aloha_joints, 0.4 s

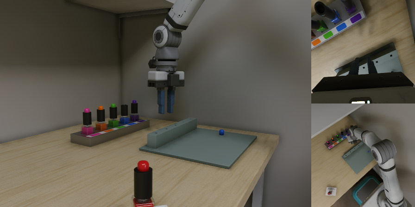R joints 15 47 91 1 42 9, 632 -153 85, 0 1 -100, -41 -91 -1, 23. Torso joints 520. Camera 239 583 225, 50 -85 -14, -86 -51 1
[0.263, 0.812, 1.597, 0.009, 0.734, 0.151, 0.21, 0.520]

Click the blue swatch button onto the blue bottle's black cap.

[0.380, 0.737, 1.853, 0.006, 0.556, 0.035, 0.21, 0.520]
